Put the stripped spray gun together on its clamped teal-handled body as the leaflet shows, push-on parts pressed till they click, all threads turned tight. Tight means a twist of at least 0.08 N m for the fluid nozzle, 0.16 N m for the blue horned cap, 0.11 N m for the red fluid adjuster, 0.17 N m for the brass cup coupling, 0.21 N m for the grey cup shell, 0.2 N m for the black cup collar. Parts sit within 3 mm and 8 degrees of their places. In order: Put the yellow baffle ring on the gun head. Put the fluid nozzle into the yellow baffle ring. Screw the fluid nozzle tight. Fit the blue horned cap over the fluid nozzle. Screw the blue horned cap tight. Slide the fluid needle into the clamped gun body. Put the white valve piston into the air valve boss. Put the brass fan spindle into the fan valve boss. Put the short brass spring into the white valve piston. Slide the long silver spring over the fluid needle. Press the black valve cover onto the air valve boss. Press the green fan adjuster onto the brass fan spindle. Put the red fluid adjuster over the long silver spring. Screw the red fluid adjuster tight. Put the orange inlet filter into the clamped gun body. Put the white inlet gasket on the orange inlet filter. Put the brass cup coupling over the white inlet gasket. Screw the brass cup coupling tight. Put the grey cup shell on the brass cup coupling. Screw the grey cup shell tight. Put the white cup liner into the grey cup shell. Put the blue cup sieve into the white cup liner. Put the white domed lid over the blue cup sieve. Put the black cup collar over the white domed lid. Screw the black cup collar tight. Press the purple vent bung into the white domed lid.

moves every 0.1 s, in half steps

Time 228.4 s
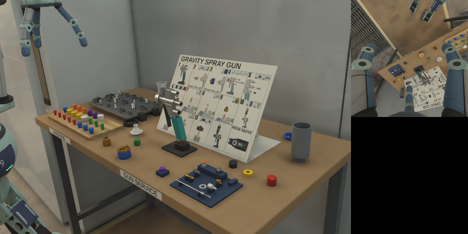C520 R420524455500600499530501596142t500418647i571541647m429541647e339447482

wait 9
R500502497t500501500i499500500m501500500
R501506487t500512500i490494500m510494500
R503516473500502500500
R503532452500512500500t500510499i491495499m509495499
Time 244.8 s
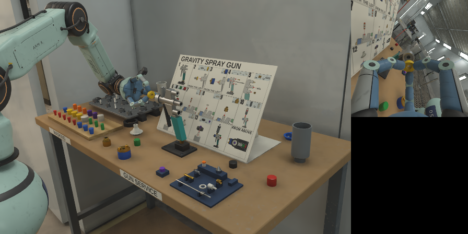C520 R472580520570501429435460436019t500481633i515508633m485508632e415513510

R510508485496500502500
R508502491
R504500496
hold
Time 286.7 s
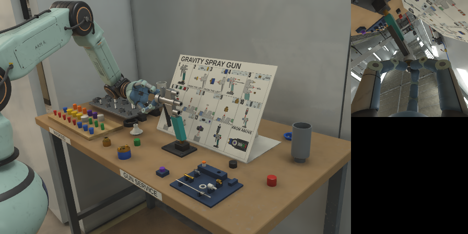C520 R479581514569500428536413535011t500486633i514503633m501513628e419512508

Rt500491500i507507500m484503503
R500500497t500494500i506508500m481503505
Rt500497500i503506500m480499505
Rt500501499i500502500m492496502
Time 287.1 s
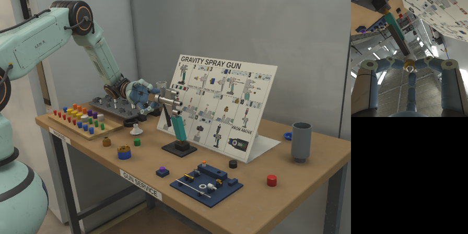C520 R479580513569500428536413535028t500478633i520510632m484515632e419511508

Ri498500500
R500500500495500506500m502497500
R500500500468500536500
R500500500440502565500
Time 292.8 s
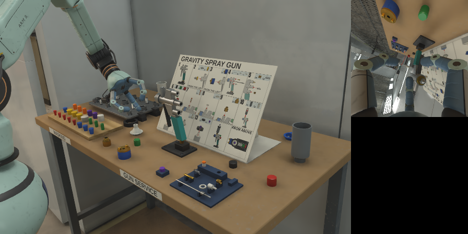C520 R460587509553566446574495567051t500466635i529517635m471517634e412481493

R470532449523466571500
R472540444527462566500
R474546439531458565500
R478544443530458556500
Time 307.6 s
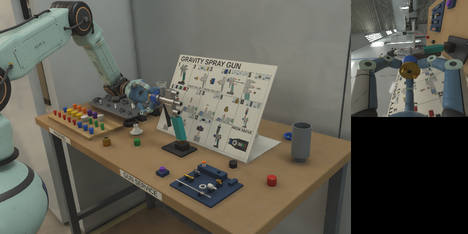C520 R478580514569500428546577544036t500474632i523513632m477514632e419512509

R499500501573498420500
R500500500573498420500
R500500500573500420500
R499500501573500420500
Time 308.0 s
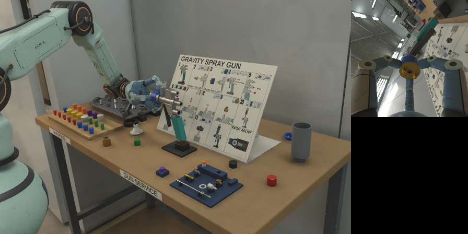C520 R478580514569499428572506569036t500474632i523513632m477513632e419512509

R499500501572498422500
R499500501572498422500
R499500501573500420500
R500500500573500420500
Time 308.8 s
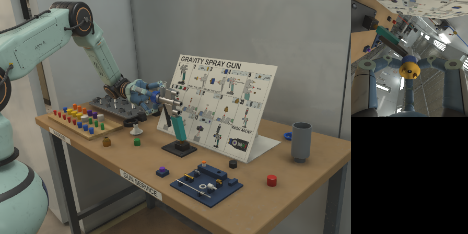C520 R478581514569499428500400501037t500474632i523513632m476513632e419512509

R500500500508500491500t500497500i503502500m497502500
R500500500451502553500t500495500i504502501m496502501
R500500500426502581500
R500500500422500586500m498501500
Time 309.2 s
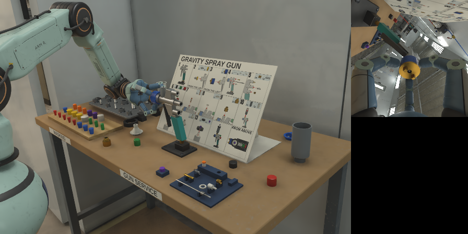C520 R478581514569499428521405521046t500469632i527515633m473515633e419512509

R500500500422500586500t500499501i501501500m499501500
R500500500422502586500t500499501
R500500500422502586500
R500500500422500586500
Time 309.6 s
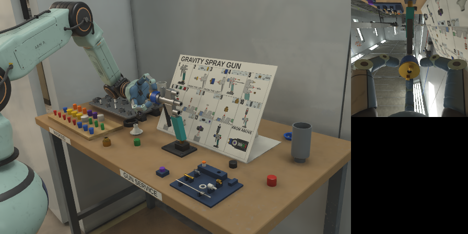C520 R478581514569500428567462564048t500468633i528516633m472516633e419512509

R500500500420500587500
R500500500420502584500
R500500500420502584500
R500500500423500584500
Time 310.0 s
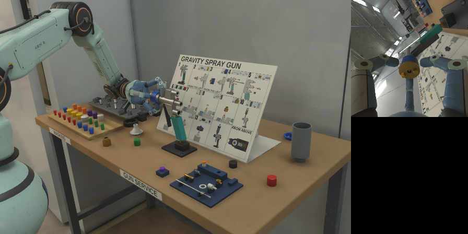C520 R478580514569499428564548561048t500468633i528516633m472516633e419512509

R500500500422500586500
R500500500420502587500
R500500500420502584500
R500500500420500584500
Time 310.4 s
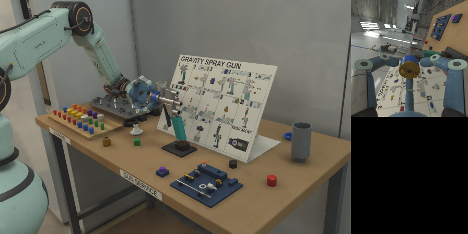C520 R478580514569499428514598513048t500468633i528516633m472516633e419512509

R500500500422500586500
R500500500422502586500
R500500500422502586500
R500500500423500584500
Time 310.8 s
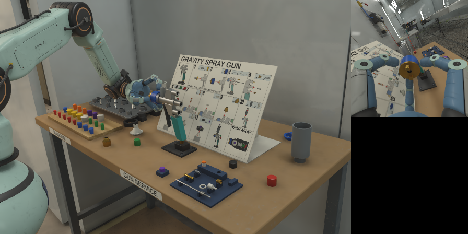C520 R478580514569500428454577456048t500468633i528516633m472516633e419512509

R500500500422500586500
R500500500420500584500
R500500500420500584500
R500500500422500586500t500505499i496497500m504497500
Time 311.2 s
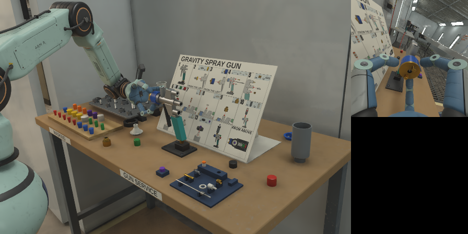C520 R478580514569499428428500431048t500468633i528516633m472516633e419512509

R500500500423502584500
R500500500427502580500i495497500m505497500
R500500500453500550500t500504500m504498500
R500500500485500516500t500504499i497498498m504498498
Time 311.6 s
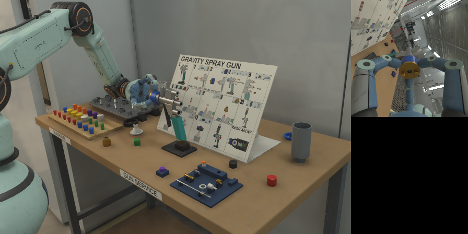C520 R478580514569499428445434448039t500473633i524514633m476513633e419512509

Rt500507497i493496495m508496495
R500500500500500500500t500509495i489493493m511494493
R500500500505500494500
R499500501533500465500t500508496
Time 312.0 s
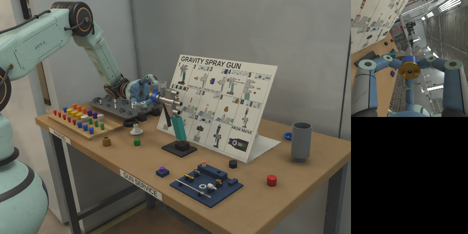C520 R478581514569499428445435448036t500475632i523513632m477513632e419512509

R499498501562498432500i490494495
R499498501576498417500
R499498501580500413500
R499498501578500414500
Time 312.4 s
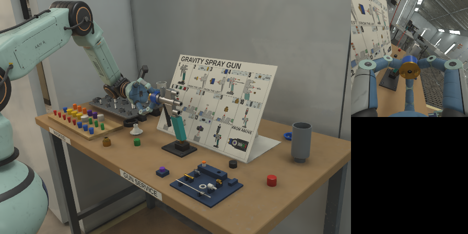C520 R478580514570500428428506431036t500475632i523513632m477513632e419512509

R499500501580500413500
R499500501580500413500
R499500501577500416500
R497500500578498414500
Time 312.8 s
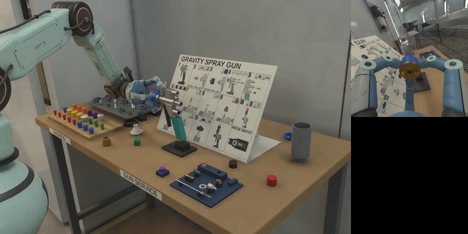C520 R478580514569499428458581459036t500475632i523513632m478513632e419512509

R497500500580498413500
R499500501580500416500
R499500501580500416500
R499500501578498414500
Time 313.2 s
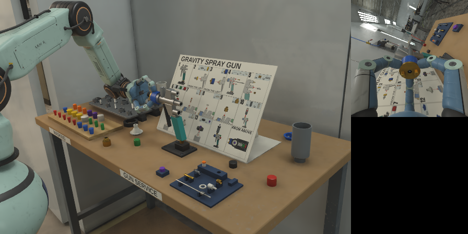C520 R478580514569500428518597517036t500475632i523513632m478513632e419512509

R499500501580498413500
R499500501578500414500
R499500501580500416500
R499500501577498416500
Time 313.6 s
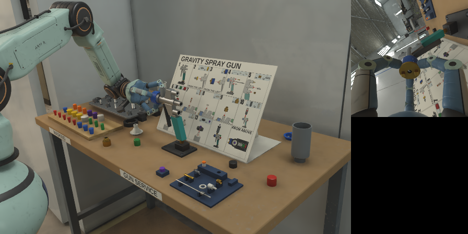C520 R478580514569500428566542563036t500475632i523513632m478513632e419512509

R499500501577498416500
R499500501578498414500
R499500501578498414500i489496495m509494495
R499500501580500413500
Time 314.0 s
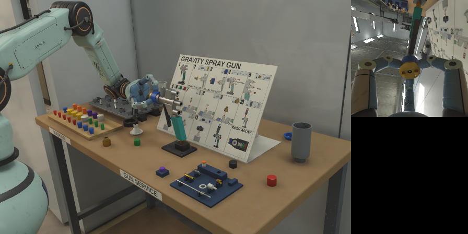C520 R478580514569499428565458563036t500475632i523513632m478513632e419512509

R499500501581500414500
R499500501580498413500
R499500501578498414500t500506497i492496497m507495497
R499500501578498414500t500502499i497499499m502498499
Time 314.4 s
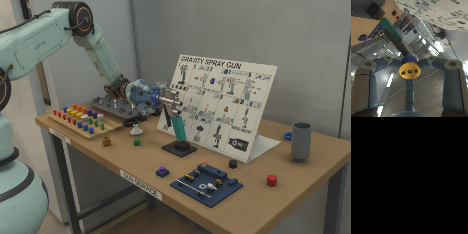C520 R478581514569500428517403517036t500475632i523513632m477513632e419512509

R499498501568500426500t500499500i501500500m499500500
R500498500513500485500t500497500i503501500m497502500
R500500500456500547500t500495500i504503500m496503500
R500500500431500575500t500495501i505503501m496503501
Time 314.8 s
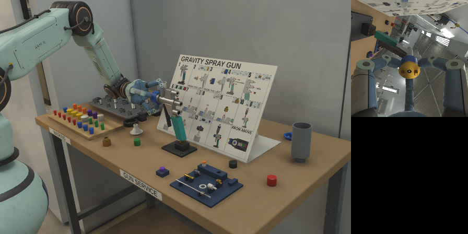C520 R478580514569499428504400505042t500471633i525514633m475515633e419512509

R500500500426502581500t500496501i503502501
R500500500427502580500
R500500500427500580500m499500500
R500500500427500580500
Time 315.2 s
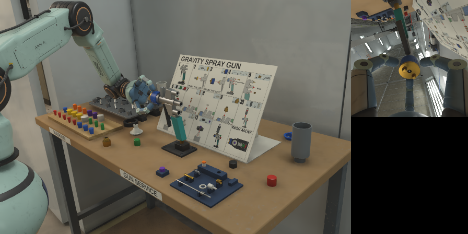C520 R478580514569499428555436554049t500467634i528516633m472516634e419512509

R500500500426502581500
R500500500427502580500
R500500500427500580500
R500500500426500581500
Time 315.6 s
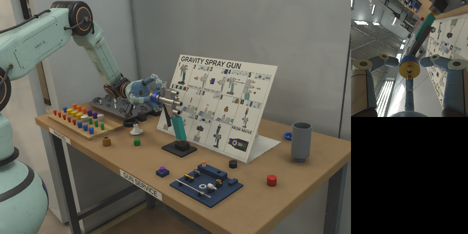C520 R478580514569500428571515569050t500467634i528516633m472516633e419512508

R500500500425500578500
R500500500425500578500
R500500500426502581500t500505499i496497499m504498499
R500500500427502580500
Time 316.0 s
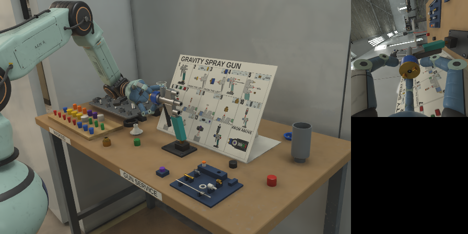C520 R478580514569500428541582539048t500468633i528516633m472516633e419512509

R500500500431500575500m504498499
R500500500456500547500i496498500m504497500
Rt500502500
Rt500504499i498499499m502499499
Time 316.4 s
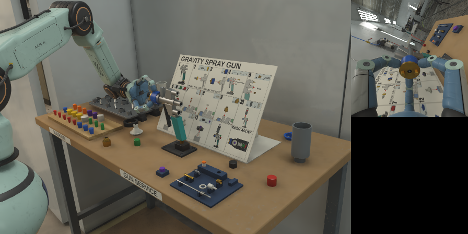C520 R478580514569500428509599508039t500472633i524514633m476513633e419512509

R500500500500500500500t500506498i495497497m505498497
Rt500508496i491495494m509495494
R500500500505500494500t500511495i487493492m513493492
R500500500529500467500t500512494i485491491m515492491
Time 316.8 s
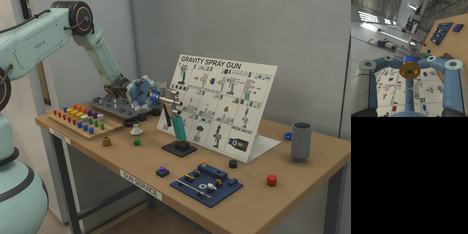C520 R478580514569499428513598512036t500475632i523513632m478513632e419512509

R499502501557500438500i485491491
R499502501569498425500m514491491
R499502501570498423500
R499502501572498425500i485492491m513492492
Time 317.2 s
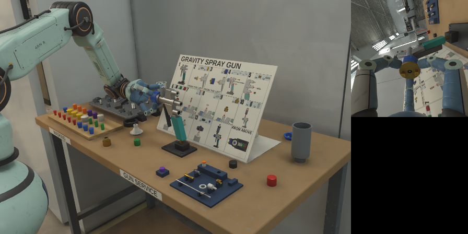C520 R478580514569499428559559556035t500475632i523513632m478513632e419512509

R500500500573498423500
R500500503572500422500t500511495i486493493m512492493
R500502503572500422500
R500500503570498423500t500510495i487494493m511492493
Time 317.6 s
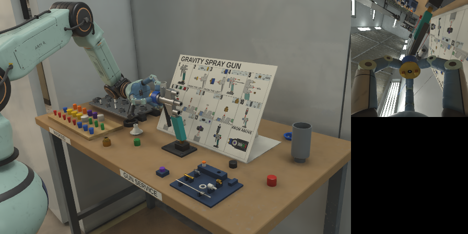C520 R478580514569499427571483568035t500475632i523513632m478513632e419512509

R501500501570496423500t500509495i488494494m510493494
R501500501573498420500i489495494m509494494
R500500503572498422500t500508496i489496495m508493495
R499500501572498422500i488498495
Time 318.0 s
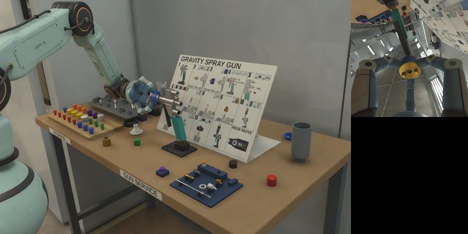C520 R478581514569499428541418540036t500475632i524510632m479516632e419512509

R500500503572498422500i488499495m506491495
R501498501573498420500i487502495m505489495
R499498499568500426500m503486495
R499498499544500453500t500507496i490501496m504488496
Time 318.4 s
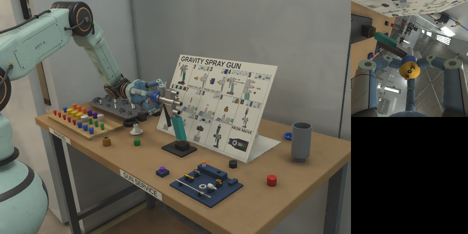C520 R478581514569499428491401492036t500474632i523512632m478516632e419512509

R499500499516500482500t500508495i488501495m505488495
R500500500t500509496i488498495m508491495
hold
Rt500507497i491497496m507495496
Rt500502499i497499499m503498499
Rt500499500i501500500m499500500
Rt500496500i503502500m497501500
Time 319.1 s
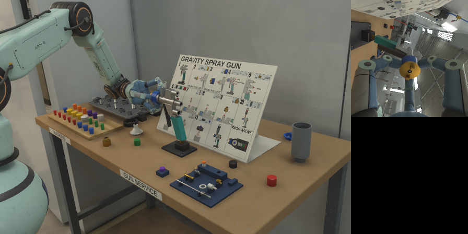C520 R478581514569499428487401489038t500473633i524514632m476512632e419512509

Rt500495500i504503500m496502500
Rt500494500i505503501m495503501
Rt500496501i503501501m497503501
Rt500498501m499502501
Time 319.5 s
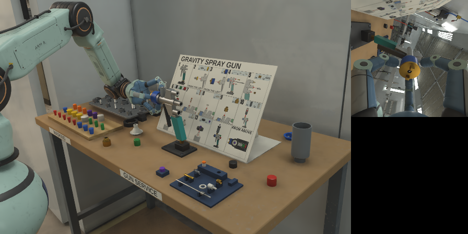C520 R478581514569499428487402489049t500467633i528517633m471515633e419512509

R500500500496500504500
R500500500474500530500
R500500500451500555500
R500500500439500566500
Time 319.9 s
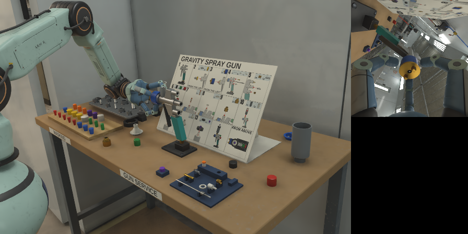C520 R478581514569500428514402514049t500467633i528516633m472516633e419512509

R500500500438500568500
R500500500438502568500
R500498500438502568500t500505499i496497499m505498499
R500500500439500566500
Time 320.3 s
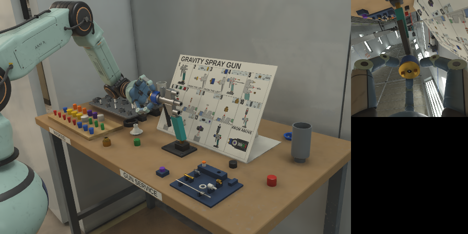C520 R478580514569500428556438554045t500470633i527515633m474515633e419512509

R500500500442500563500
R500500500463500539500i496498500m504498500
Rt500504499i498499499m502499499
Rt500507498i495497497m505497497
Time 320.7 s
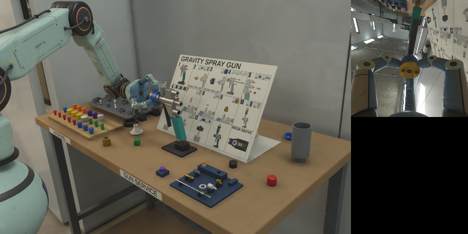C520 R478580514570499428567466566038t500473632i524514632m477514632e419512509

Rt500509497i491495495m509495495
R500500500505500494500t500511495i487493492m513493492
R500500503533500465500t500515492i482489488m518489488
R500500503561500434500
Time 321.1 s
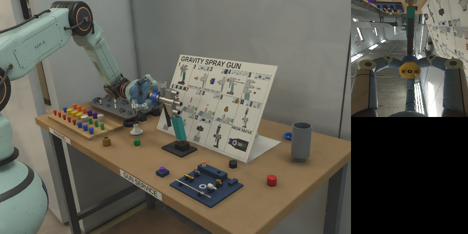C520 R478580514569500428560445558036t500474633i525510631m480517631e419512508

R500500503576498417500i480493489m515487489
R500500503580498413500t500514492i480498490m511483490
R499498501580498413500t500512493i481504493m507480492
R499498501574500419500t500511494i484507494m504480493
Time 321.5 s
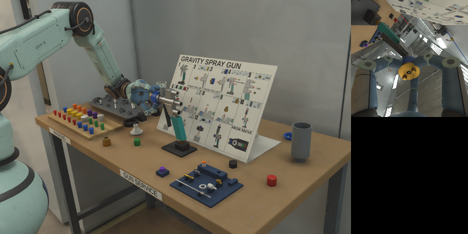C520 R479581514569499428509401510036t500475633i524505631m484523631e419512509

R497498497548500449500t500508496i487511497m500478495
Rt500508496i493508498m498480496
R496502496505500494500t500507497i497504500m495483498
Rt500506497i502499501m497488498
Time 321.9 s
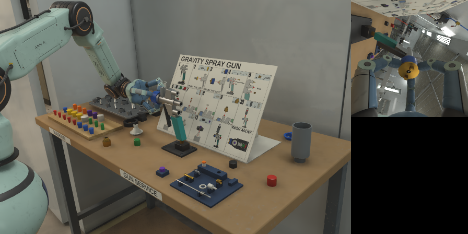C520 R478580514569499428494400495036t500473633i519516631m478516632e419512509

Rt500507496i500496500m502490497
Rt500506497i498497499m503492497
Rt500502499i499499499m502499499
Rt500498500i500501499m501503500
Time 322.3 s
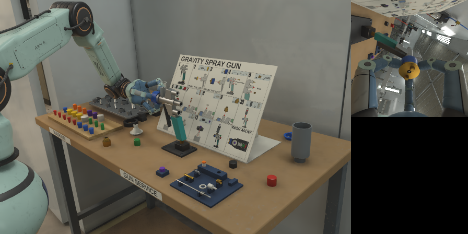C520 R478580514569499428494400495037t500473633i520516631m476513632e419512509

Rt500496500i502502500m499504500
Rt500494500i503503500m497505501
Rt500495501i506501502m496504502
Ri506500502m497501501
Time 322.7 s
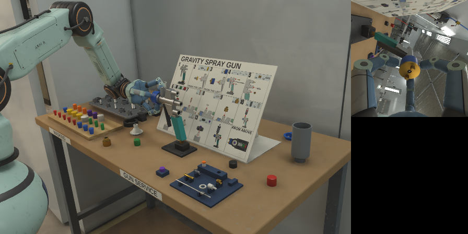C520 R478580514569499428494400495048t500467633i525518632m473518634e419512509

Rt500499500i504498501
R500500500495500506500m500499499
R500500500474500530500i501499500
R500500500451500553500t500501500m500499500
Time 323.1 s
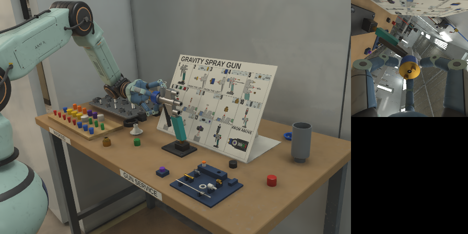C520 R478580514569500428509401510049t500467633i528516633m472517633e419512509

R500500500440500565500
R500500500438500568500
R500500500438502568500
R500500500438502568500t500504499i496497499m504498499
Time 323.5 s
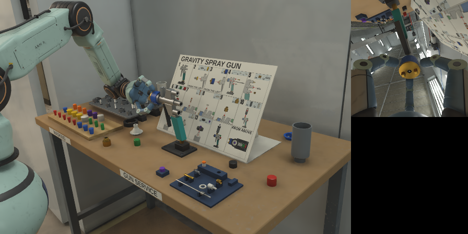C520 R478580514569499428553432551048t500468633i528516633m472516633e419512509

R500500500438500568500
R500500500442500563500i496497500
R500500500464502538500i496498500m504498500
R500500500488500513500t500504500m503498500
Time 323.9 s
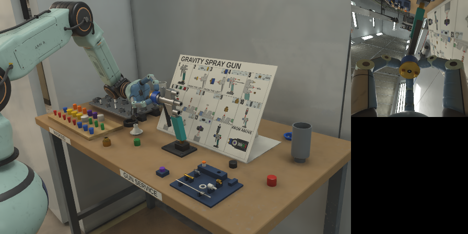C520 R478580514569499428570476567039t500472632i523514633m476514633e419512509

Ri498499499m502498499
R500500500t500506498i495497496m505497496
R500500500505500494500t500507497i491495495m509495495
R500500500532500464500t500510495i487492492m513493492
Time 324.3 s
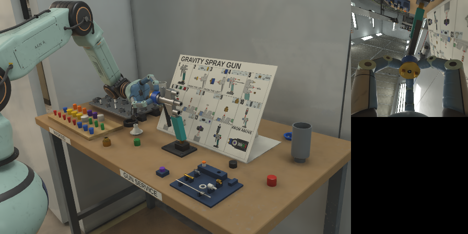C520 R478580514570499428568469566036t500474632i523513632m478514632e419512508

R499500501562500432500t500510495i487492492m513492492
R500500503574500419500t500512494i484494491m512489491
R500500500578500414500t500512493i481498490m511484490
R497498500580498413500i482502492m508480491
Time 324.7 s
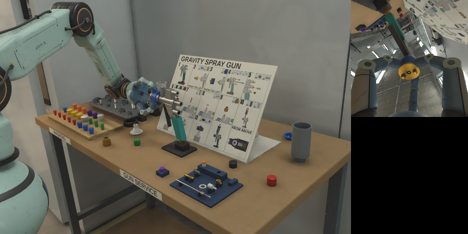C520 R479581514569499428531410531036t500474632i523506630m485524631e419512509

R496498499574498419500t500511494i485504494m503477493
R494498498548498449500t500509495i487507496m500476494
R497500497519500482500t500508495i490506497m499479495
Rt500508496i491505498m497481496
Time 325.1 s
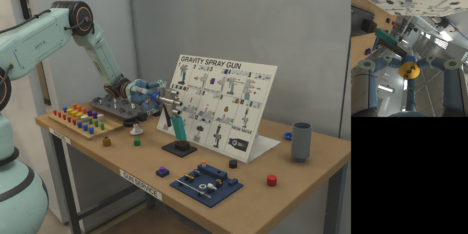C520 R478580514569500428502400503036t500474632i522512631m478515632e419512508

hold
Rt500506497i493499498m505494497
R497500500503500497500t500502499i497499499m502497499
Rt500499500i501500500m500501500
R500500500503500497500t500497500i502501500m498502500
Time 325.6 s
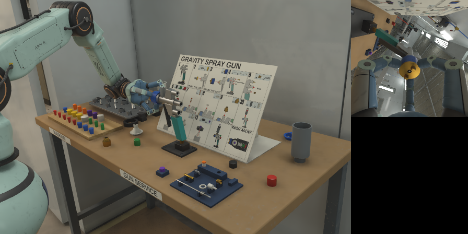C520 R478580514569500428501400502038t500473633i524513632m477515632e419512509

Rt500495500i504502501m496502501
Rt500494501i504503502m495502501
Rt500497501m496500501
Rt500504500i495498500m504496500
